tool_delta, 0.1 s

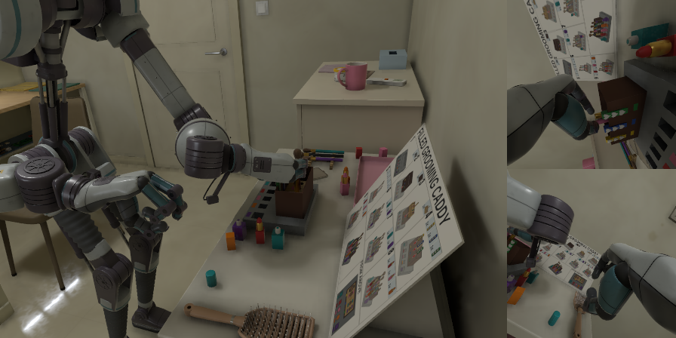R -177 366 535, 65 74 -15, 72 -67 -17, 12, tips 24 36 133, 26 81 135, 9 54 93. L 73 390 797, 46 38 80, -88 6 48, 8, tips 21 -38 153, 23 -78 155, 9 -54 93. Base. Camera 528, -3 44 90, 100 7 0

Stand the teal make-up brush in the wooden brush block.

R500500500500500500499t500500500i500499500m500500500 L498500484500500500501t500499500i500500500m500500500 B500500500
